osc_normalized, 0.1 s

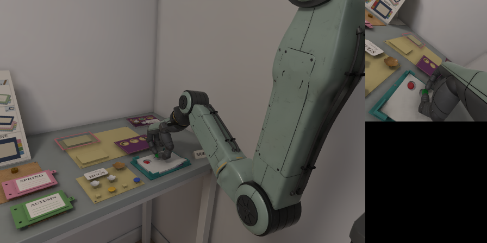R 547 -40 15, 2 0 -100, 100 6 2, 5, tips 22 38 129, 24 71 131, 8 54 76, -14 51 68. Base. Camera -110 393 461, 72 -58 -37, -60 -80 8

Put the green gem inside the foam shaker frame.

[0.000, -0.002, -0.020, 0.000, 0.000, 0.000, 1.00, 0.000, 0.000, 0.000, 0.000, 0.000, 0.000, 0.000, 0.000, 0.000, 0.000, 0.000, 0.000, 0.000, 0.000, 0.000]
